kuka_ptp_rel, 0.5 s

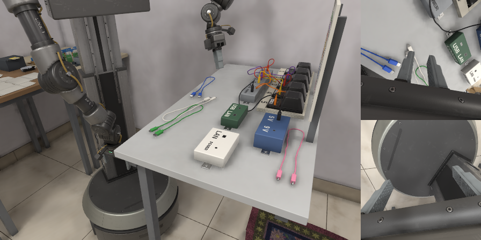R joints 21 -3 -123 38 -27 -16 8, 130 -70 506, -20 6 -98, -76 -64 11, 110. L joints 22 77 -53 142 -63 -46 26, 308 388 942, 35 -3 -94, 88 -34 34, 25. Torso joints 856. Base. Camera 1084 -253 1239, -76 43 -48, 51 86 -4

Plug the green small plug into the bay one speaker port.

R: PTP_REL {A1 -0.08, A2 -0.09, A3 -0.02, A4 -0.19, A5 0.04, A6 0.02, A7 -0.03}
L: PTP_REL {A1 19.57, A2 -17.76, A3 -18.41, A4 -6.43, A5 -2.73, A6 3.74, A7 21.62}
